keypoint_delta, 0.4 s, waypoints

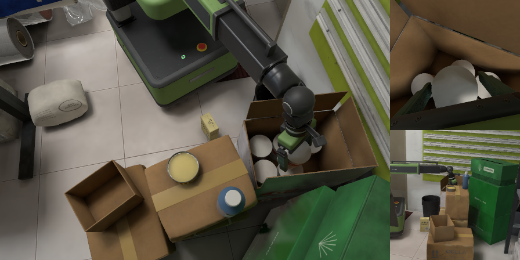R 284 797 231, 23 94 -25, -73 0 -68, 110. Camera 1206, -4 93 37, 100 5 0

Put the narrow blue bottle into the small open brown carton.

R499408502502498497502498497
